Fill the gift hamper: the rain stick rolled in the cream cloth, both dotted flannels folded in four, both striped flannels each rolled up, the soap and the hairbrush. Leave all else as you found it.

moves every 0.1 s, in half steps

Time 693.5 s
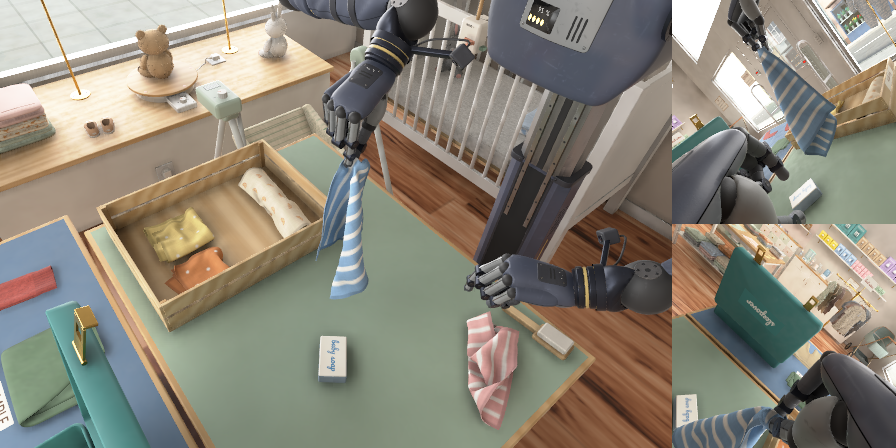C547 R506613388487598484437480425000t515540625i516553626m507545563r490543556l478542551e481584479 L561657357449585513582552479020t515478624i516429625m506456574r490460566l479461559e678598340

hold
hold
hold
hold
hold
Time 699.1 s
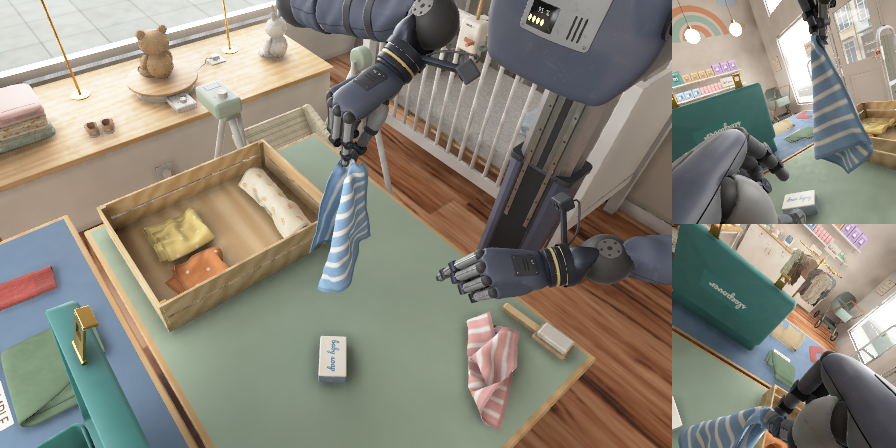C547 R505613387482598489419479446000t515540625i516553626m507545563r490543556l478542551e483587468 L550656365441577523580552530019t515477624i515429626m506457574r490460566l478461560e673609345

R498500500500516500500 L480498513518482501500e486522510
R498500498500516500500 L482498513520480499500
R498500498500514500500 L482498513520480499500
R498498500500514500500e503496482 L482500513518480501500
R500498500500514500500 L481500515518480501500
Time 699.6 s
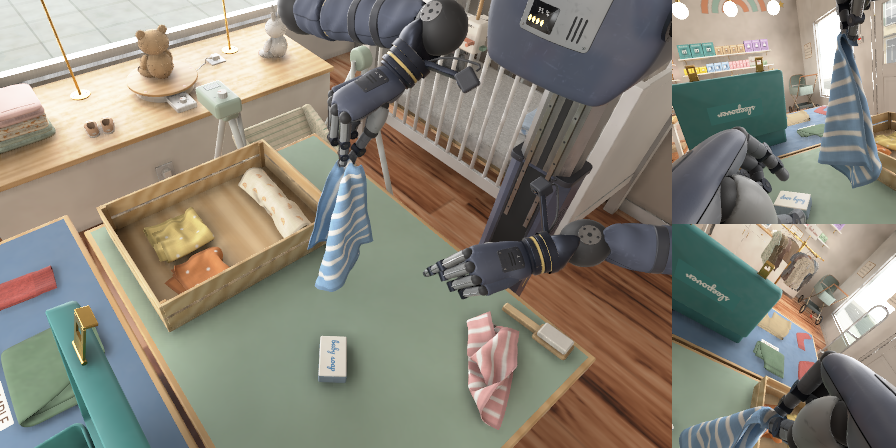C547 R505613387481598491412479457000t515539625i516553626m507545563r490543556l478542551e485588463 L545655368436573525572545553019t515477624i515429626m506457574r490460566l478461560e670615349

R500500498500516500500e496472477 L482498513518480501500
R498500498500516500500e490450476 L480498513518482501500
R496498499502514500500e489440478 L480498513520482501500
R498500500502514500500e491444478 L480498513520480499500
R498500500500516500500e496448477 L482498513518480499500
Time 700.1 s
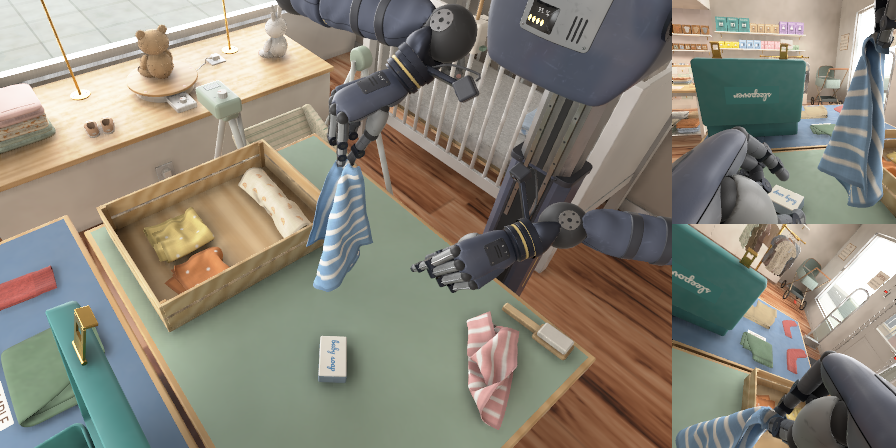C547 R504613387480598494407479470000t515539625i516553626m507545563r490543556l478542551e483577457 L539655372431568526561534572019t515477624i515429626m506457574r490460566l478461560e666623356

R498500500500516500500e497454479 L481498515518480501500
R498498500500514500500e501460480 L482498513518480501500
R498500500500514500500e501462482 L482500513518480499500
R498500498500514500500e506462477 L482500513518480499500
R498500498500516498500e506464479 L482500513520480501500
